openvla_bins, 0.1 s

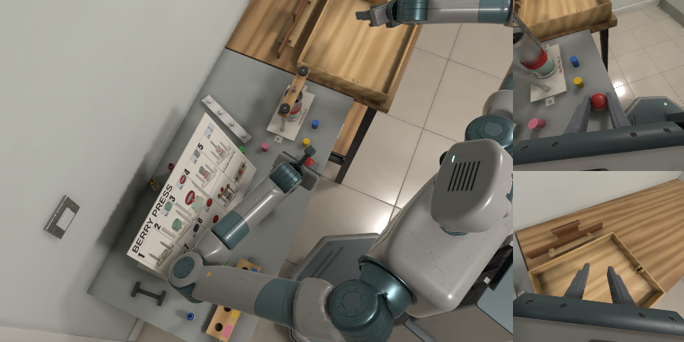R 345 -498 1540, -29 -26 92, 90 -41 16, 42. L 162 -26 1515, 34 -18 92, 82 54 -20, 36. Base. Camera 1434, 0 -36 -93

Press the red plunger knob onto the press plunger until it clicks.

128 128 128 128 128 128 83 127 122 115 128 125 120 0 128 128 128
